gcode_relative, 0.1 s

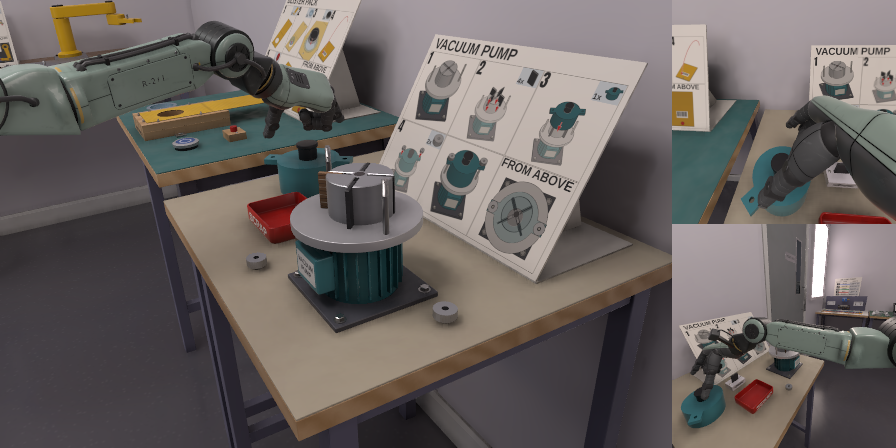R 782 209 129, 22 55 -80, 96 -28 7, 81, tips 20 -12 148, 22 124 149, 7 53 96, -13 49 80. Base. Camera 344 -696 405, 43 79 -44, 86 -50 -6

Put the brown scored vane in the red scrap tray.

G91 G1 X0.0 Y0.0 Z0.0 A0.0 B0.0 C0.0 S82.6
M100 (middle) 0.5 1.7 -3.9
